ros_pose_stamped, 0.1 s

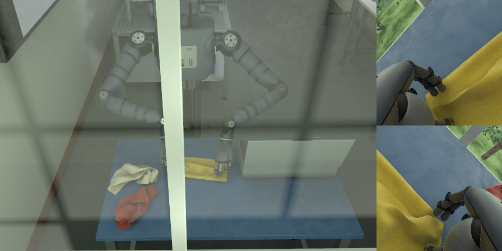R 501 -46 31, -1 0 -100, 98 17 -1, 46, tips 15 17 124, 24 77 126, 6 77 125, -10 40 66, -21 39 59. L 509 179 27, 0 0 -100, -98 19 0, 40, tips 15 -20 124, 24 -74 126, 6 -75 125, -10 -40 66, -22 -39 60. Base. Camera 1815 107 1272, -80 -4 -60, -4 100 -2
right_pose: {position: {x: 0.5010, y: -0.0461, z: 0.0310}, orientation: {x: -0.643, y: -0.766, z: 0.002, w: 0.002}}
right_gripper: {position: 0.0456}
right_thumb: {thumb_x: 0.0150, thumb_y: 0.0166, thumb_z: 0.1241}
right_index: {index_x: 0.0235, index_y: 0.0773, index_z: 0.1258}
right_middle: {middle_x: 0.0065, middle_y: 0.0771, middle_z: 0.1253}
right_ring: {ring_x: -0.0098, ring_y: 0.0401, ring_z: 0.0658}
right_little: {little_x: -0.0210, little_y: 0.0393, little_z: 0.0594}
left_pose: {position: {x: 0.5092, y: 0.1788, z: 0.0274}, orientation: {x: 0.635, y: -0.773, z: -0.001, w: 0.001}}
left_gripper: {position: 0.0398}
left_thumb: {thumb_x: 0.0150, thumb_y: -0.0197, thumb_z: 0.1240}
left_index: {index_x: 0.0235, index_y: -0.0742, index_z: 0.1257}
left_middle: {middle_x: 0.0063, middle_y: -0.0748, middle_z: 0.1250}
left_ring: {ring_x: -0.0099, ring_y: -0.0401, ring_z: 0.0664}
left_little: {little_x: -0.0216, little_y: -0.0387, little_z: 0.0599}
base: {forward: 0.0000, left: 0.0000, turn_left: 0.000}

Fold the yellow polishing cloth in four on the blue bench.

right_pose: {position: {x: 0.5012, y: -0.0461, z: 0.0239}, orientation: {x: -0.643, y: -0.766, z: 0.001, w: 0.002}}
right_gripper: {position: 0.0459}
right_thumb: {thumb_x: 0.0150, thumb_y: 0.0163, thumb_z: 0.1241}
right_index: {index_x: 0.0235, index_y: 0.0774, index_z: 0.1257}
right_middle: {middle_x: 0.0060, middle_y: 0.0769, middle_z: 0.1257}
right_ring: {ring_x: -0.0099, ring_y: 0.0398, ring_z: 0.0652}
right_little: {little_x: -0.0206, little_y: 0.0393, little_z: 0.0594}
left_pose: {position: {x: 0.5094, y: 0.1788, z: 0.0212}, orientation: {x: 0.635, y: -0.773, z: 0.000, w: 0.001}}
left_gripper: {position: 0.0395}
left_thumb: {thumb_x: 0.0151, thumb_y: -0.0194, thumb_z: 0.1241}
left_index: {index_x: 0.0235, index_y: -0.0737, index_z: 0.1253}
left_middle: {middle_x: 0.0063, middle_y: -0.0749, middle_z: 0.1250}
left_ring: {ring_x: -0.0098, ring_y: -0.0401, ring_z: 0.0668}
left_little: {little_x: -0.0208, little_y: -0.0391, little_z: 0.0592}
